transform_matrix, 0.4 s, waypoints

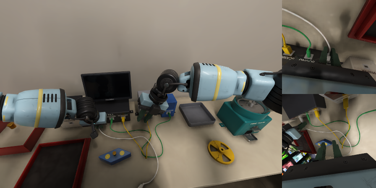R 479 -50 157, -2 42 -91, 3 -91 -42, 22. L 550 173 39, 30 1 -95, -3 100 0, 12. Base. Camera 152 -9 558, 78 -8 -62, -10 -99 0
right matrix: 1.000 0.025 -0.015 0.479 0.029 -0.905 0.424 -0.050 -0.003 -0.424 -0.906 0.157; gripper: 0.022
left matrix: -0.952 -0.026 0.304 0.550 -0.025 1.000 0.006 0.173 -0.304 -0.002 -0.953 0.039; gripper: 0.012
base: 0.000 0.000 0.000

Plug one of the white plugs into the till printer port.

left matrix: -0.952 -0.026 0.305 0.554 -0.025 1.000 0.006 0.173 -0.305 -0.002 -0.952 0.038; gripper: 0.000
